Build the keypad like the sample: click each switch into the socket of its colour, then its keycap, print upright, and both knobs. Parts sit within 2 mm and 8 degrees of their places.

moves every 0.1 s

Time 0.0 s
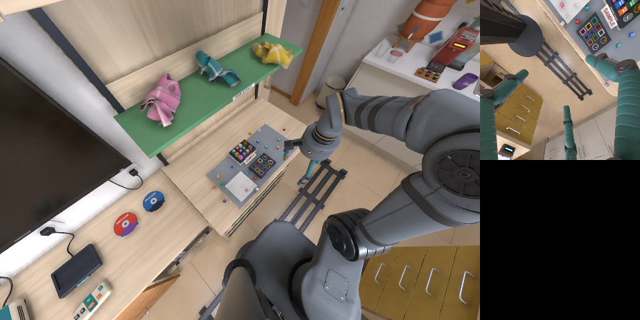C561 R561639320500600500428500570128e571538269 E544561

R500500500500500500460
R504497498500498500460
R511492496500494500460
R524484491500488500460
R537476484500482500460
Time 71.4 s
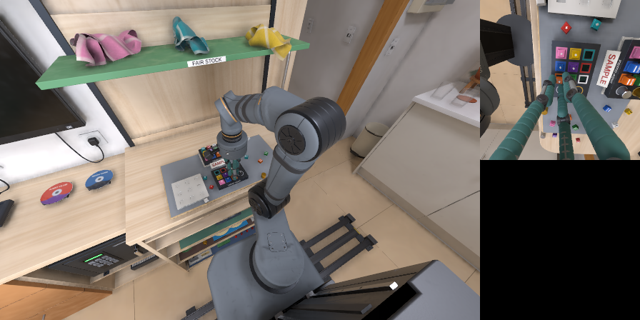C548 R496632350500600500405500530018e530542306 E476548

R500505500e502499504
R500505500
R500504500
hold
hold
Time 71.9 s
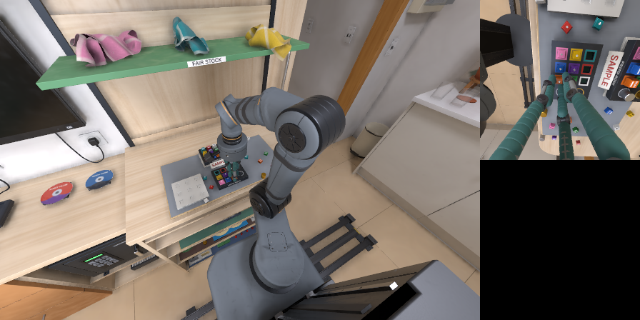C548 R496634350500600500405500530018e530542307 E476548

R500505500
R500509500
hold
hold
R500503500
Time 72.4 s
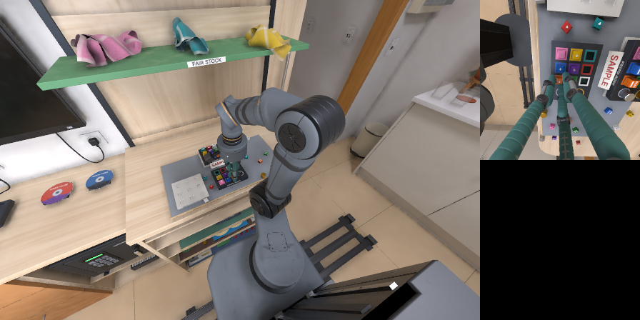C547 R495634351500600501405500530018e530542307 E476548

R500499500499500500500
R500498499
hold
hold
R500498499500500500510
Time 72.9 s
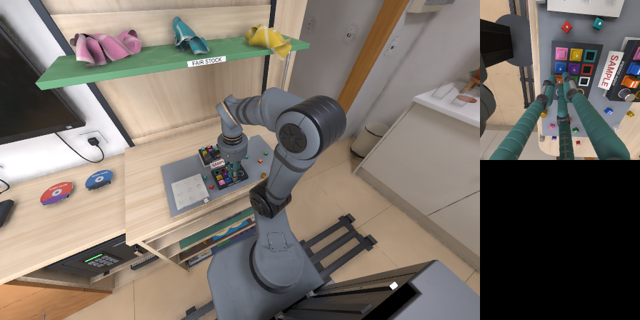C548 R496634350500600500405500530018e531542306 E476548

R500498499500500500503
R500497500
R499494500
R497489499
R487489496500497500500
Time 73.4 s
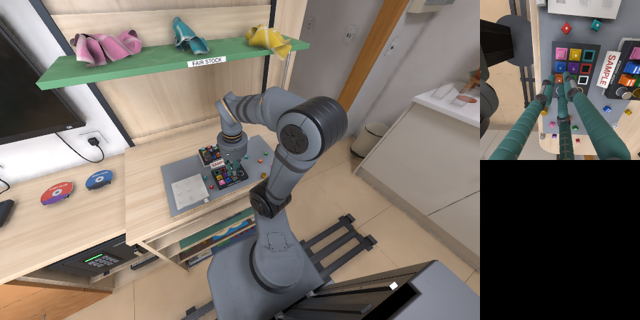C548 R495631350500600500405500530021e531542306 E476548

R475492492499492500500
R465496489499486499500
R461499489500483500500
R466503490500484500500
R475506492500486500500
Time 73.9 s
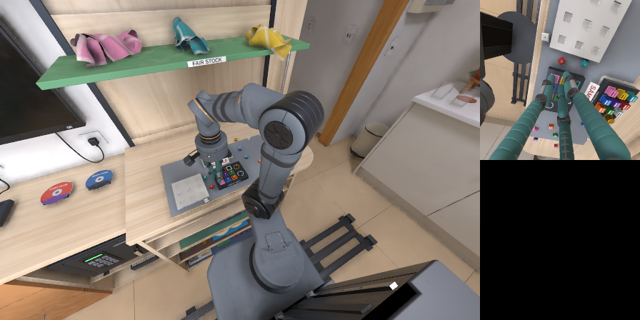C548 R480629346500600500400500509021e522541310 E476548

R485507495500490501500
R493507498500494501500
R498504500
hold
hold
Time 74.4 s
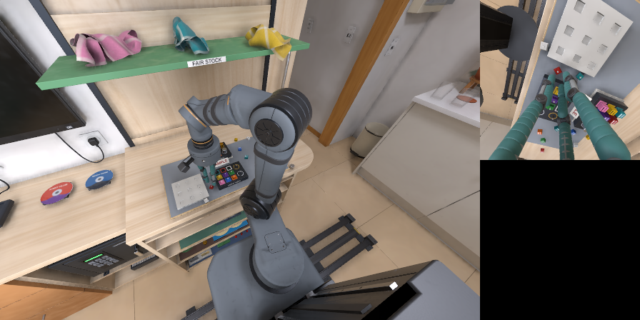C548 R474632344500600500400500495021e519541312 E476548

hold
hold
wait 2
R498504494500488500491
R497508489500477500500
R498509491500481500500
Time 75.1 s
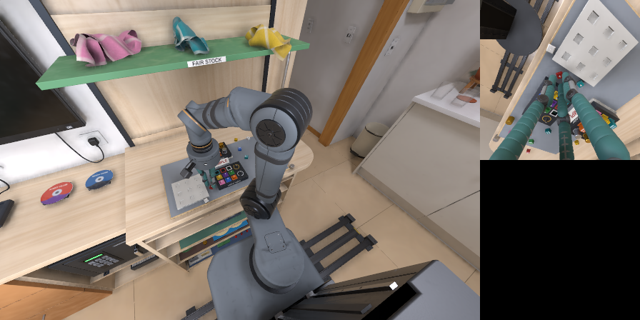C548 R473634341500600500402500478017e519541312 E476548

R499508497500491500500
R500507499500497500500
R500506500
hold
R500501500
hold
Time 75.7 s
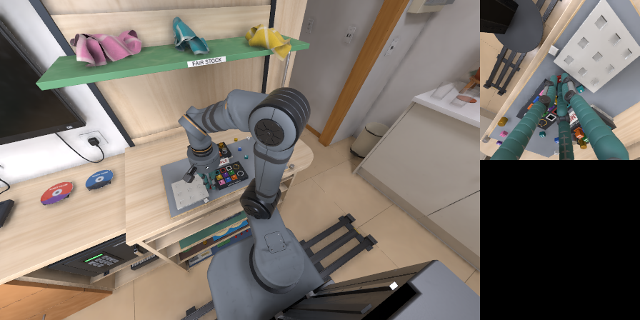C548 R473637341500600500405500470012e519541312 E476548

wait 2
R500501500500500500494
R500501500500500500494
R500502500500500500494
R500501500500500500491
R500501500
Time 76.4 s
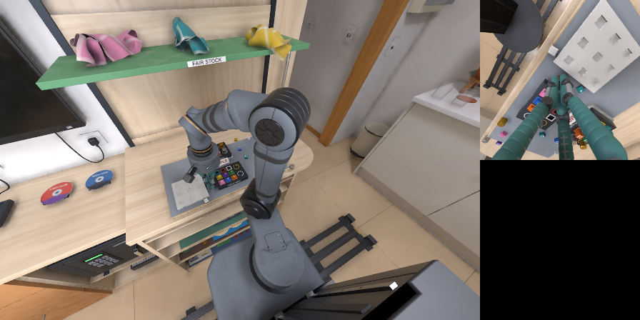C548 R473637341500600500405500470004e519541312 E476548

hold
hold
hold
R501494500
R501483500
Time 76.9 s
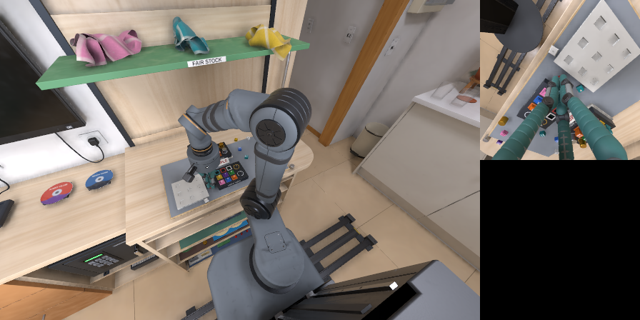C548 R473635341500600500405500470003e519541312 E476548

R495477505
R486478515
R476485527
R467493538
R463501541
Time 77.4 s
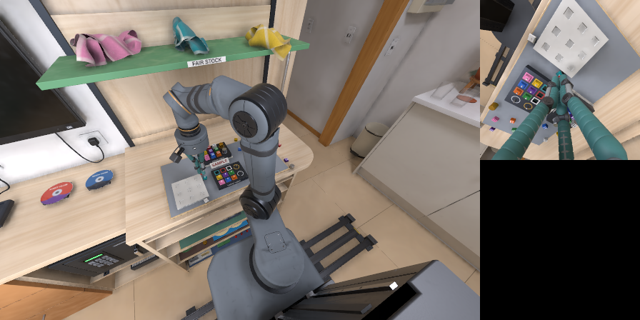C548 R461627353501600499405500470003e509542318 E476548

R465509540
R472515532
R481520522
R490520512
R496515505
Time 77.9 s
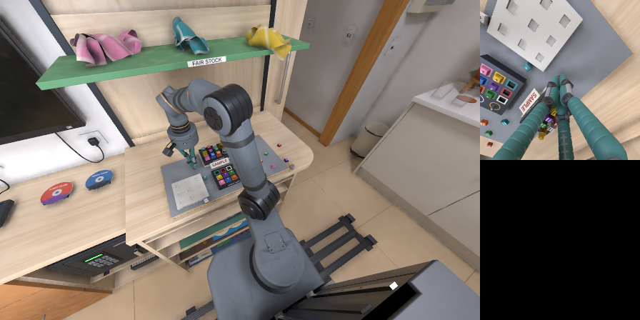C548 R451636366501600500405501470003e494547330 E476548

R499508501
R500503500
hold
hold
R500500500500500500510
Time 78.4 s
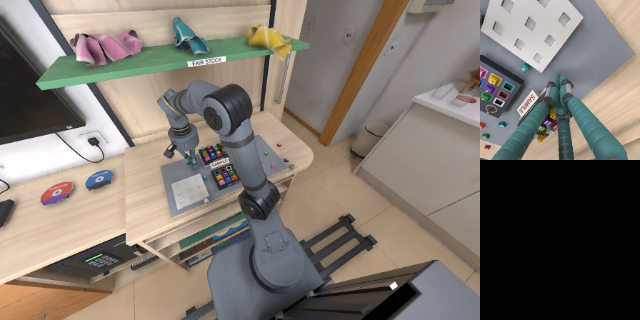C548 R451637366500600500405500470003e494547330 E476548

R500500500500500500508
hold
hold
R500500500
R500495500
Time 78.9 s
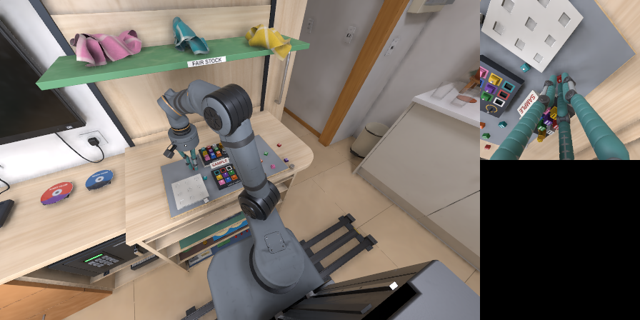C548 R451637366500600500405500470014e494547330 E476548

R500490501
R500490506
R501493510
R501497508
hold
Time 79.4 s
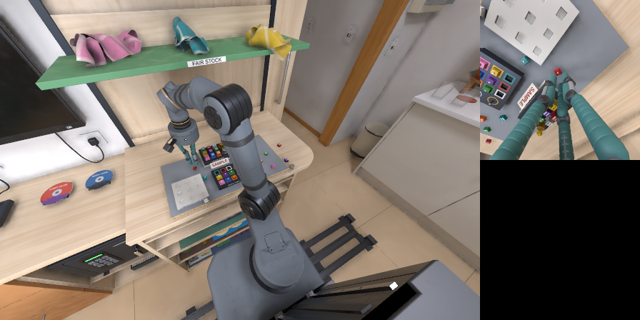C548 R451633369500600500405500470014e494547331 E476548

hold
hold
hold
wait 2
R500502497500494500515
R500503494500489500500
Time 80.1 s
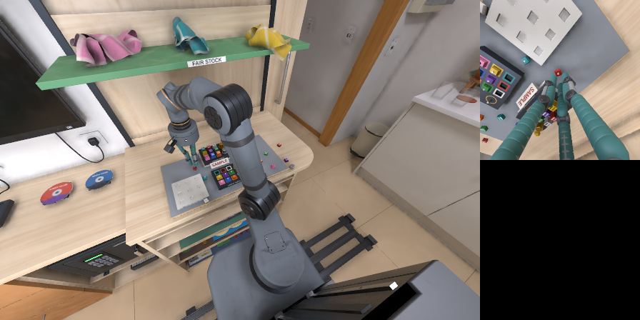C548 R451633368500600500407500464015e494547331 E476548

R500503493500487500500
R500504494500488500500
R500507496499491500500
R500509497499495500500
R500509499500498500500
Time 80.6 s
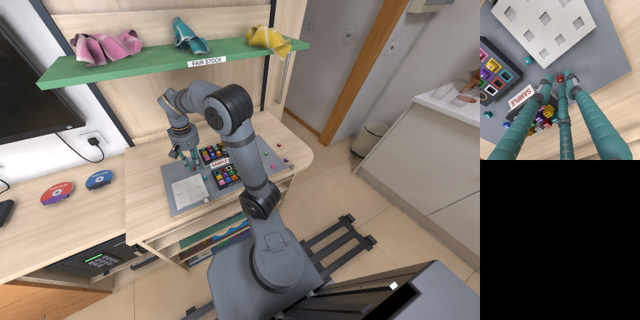C548 R451637366500600500414500450029e494547330 E476548

R500507499
hold
hold
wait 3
R500501500500500500481
hold
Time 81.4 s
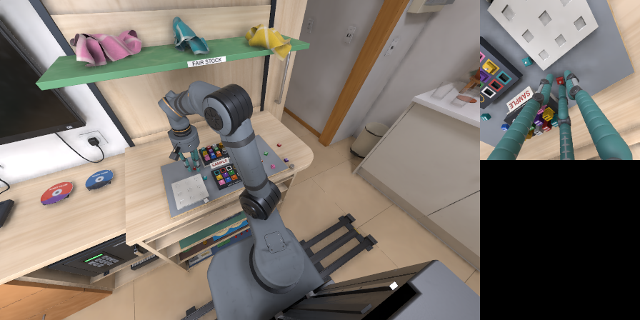C548 R451638365500600500414500450027e494547331 E476548

hold
hold
hold
hold
hold
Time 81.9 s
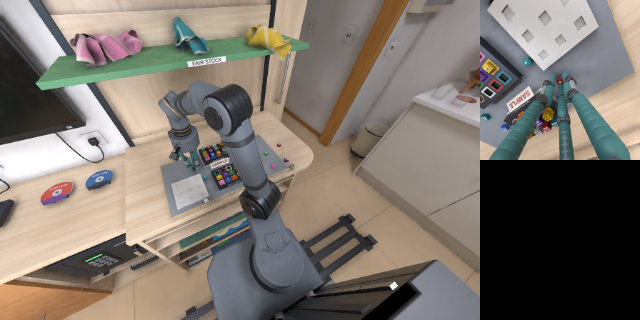C548 R451638365500600500414500450018e494547331 E476548

hold
R500497500
R500491500
R505484500500498500500
R514478498500495500500
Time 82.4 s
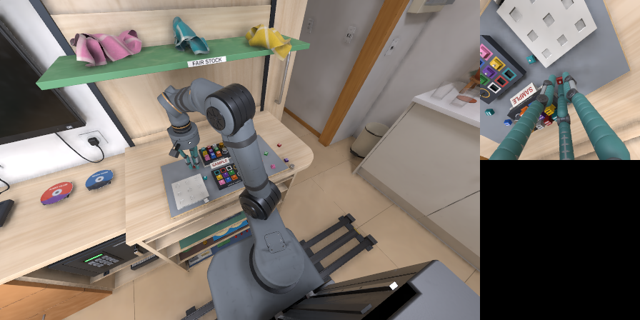C548 R453633365500600500415500448018e496546330 E476548

R528479495500491500500
R541484492500486500500
R548491491500483499500
R547497491499481499500
R541501492499483499500
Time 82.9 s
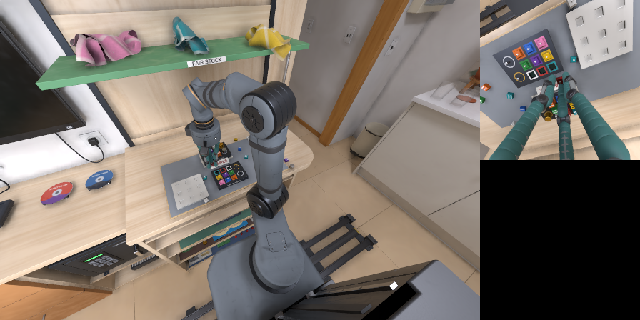C548 R475627361499600501433500425018e514542321 E476548

R533503494499487499500
R523504496499490499500
R513505497500493499500
R506504499
hold
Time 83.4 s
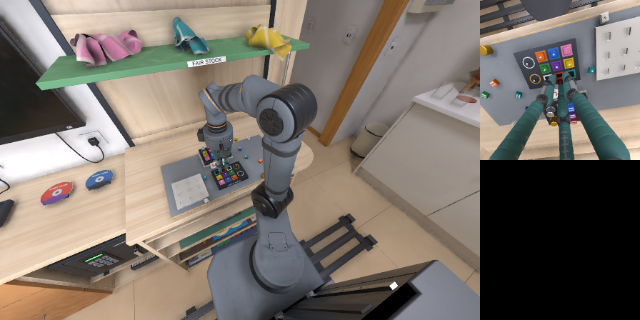C548 R484629359500600500444500417018e523541318 E476548

R501501500
hold
R500500500
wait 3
R500503500500501500500
R500507500500503500500
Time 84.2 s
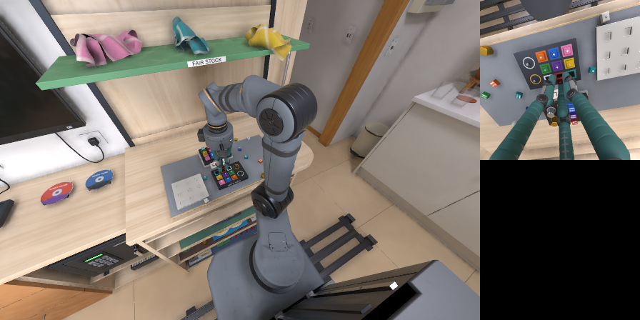C548 R484630359500600500443500418018e522541318 E476548

R500507500
R500506500
R500505500
R500505500
R500504500
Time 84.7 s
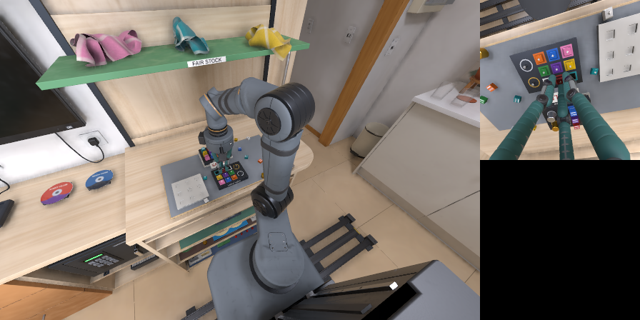C548 R484633359500600500442500419018e522541319 E476548

R500504500
hold
R500501500
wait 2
R500505500
R500509500
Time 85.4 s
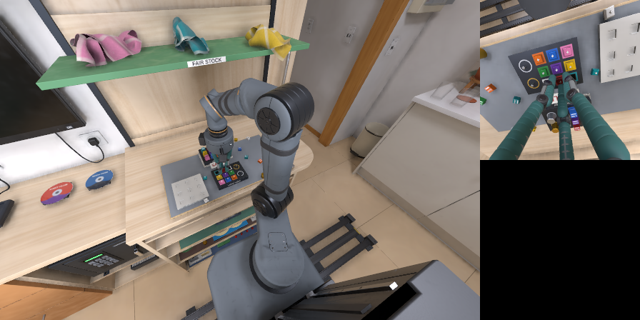C548 R484634359500600500442500419018e521541319 E476548

hold
hold
R500504499
R500500499
R500499499
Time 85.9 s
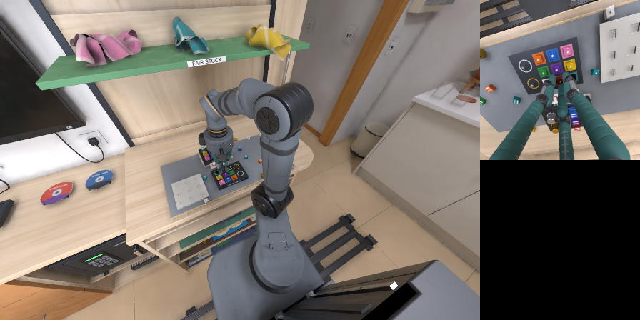C548 R484634359500600500441500419018e521541319 E476548

hold
hold
R500498499500500500510
R500498499500500500504
hold
hold
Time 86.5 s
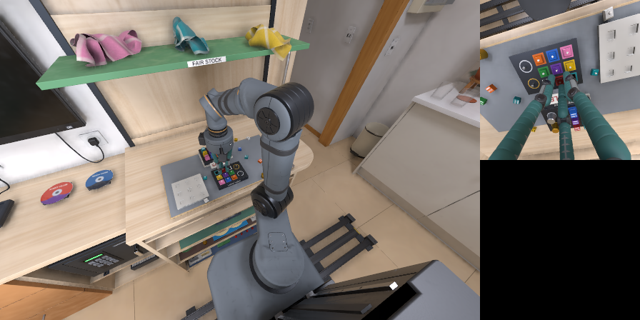C548 R484634359500600500441500419022e521541319 E476548

R500497501
R500492501
R493489498500498500500
R480490495500493500500
R469494492500486500500
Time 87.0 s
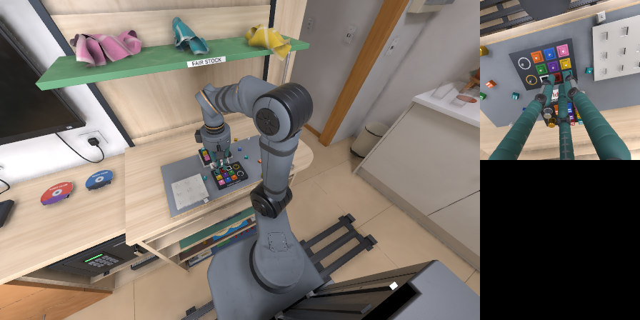C548 R480630358500600500445500416022e520541319 E476548

R462498490500479500500
R463502490500477500500
R470505492500479500500
R480506494500484501500
R489506497500490501500
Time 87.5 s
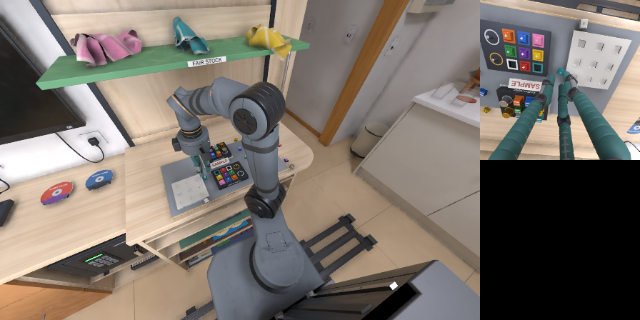C548 R463631354501600500479500402022e509542321 E476548

R495505499500495501500
hold
hold
R500500500500500500500
R500500500
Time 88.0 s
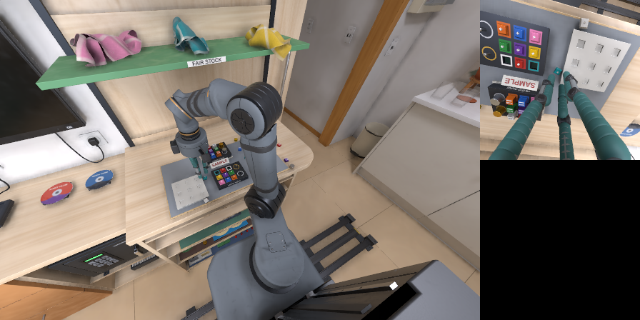C548 R462632354500600500484500401022e508543322 E476548

hold
hold
hold
R505504498500512500490
R509508496500522500500
R507509496500518500500
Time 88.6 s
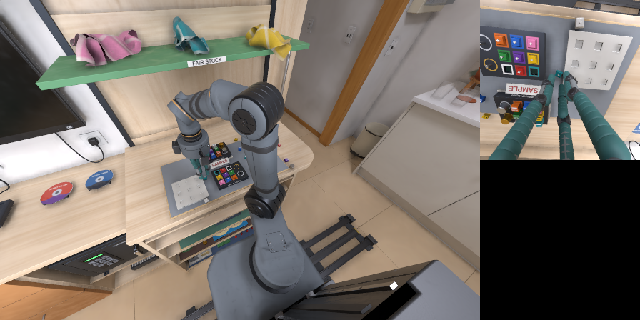C548 R463633353500600500472500404022e509542321 E476548

R503508498500509500500
R501507500
R501506500
hold
hold
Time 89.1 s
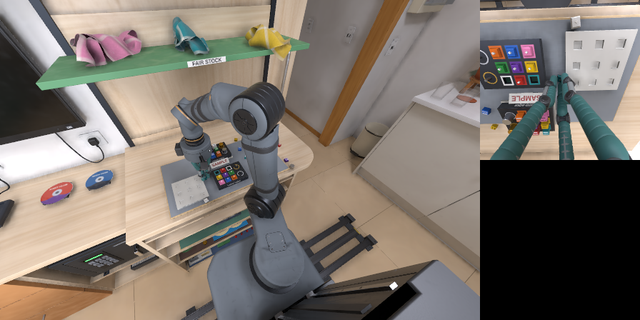C548 R465637352500600500460500408012e509542321 E476548

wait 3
R500501500500500500494
R500501500500500500494
R500501500500500500494
R500501500500500500492
hold
